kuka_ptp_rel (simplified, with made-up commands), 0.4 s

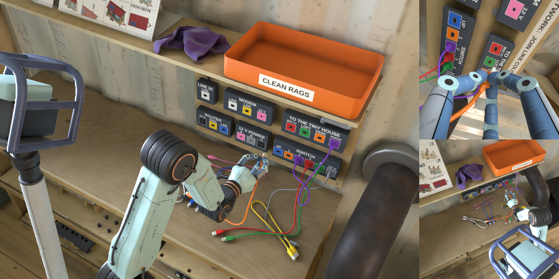R joints 13 17 138 -7 -70 12, 546 -104 265, 99 -12 -5, 3 -15 99, 4, tips 0 -11 146, 5 3 143, -9 10 146. Torso joints 283. Base. Camera -358 -457 1298, 61 37 -70, 52 -86 0

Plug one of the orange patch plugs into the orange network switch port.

PTP_REL {A1 -5.99, A2 14.11, A3 -9.60, A4 16.38, A5 -2.16, A6 -24.57}
GRIP(0.0)
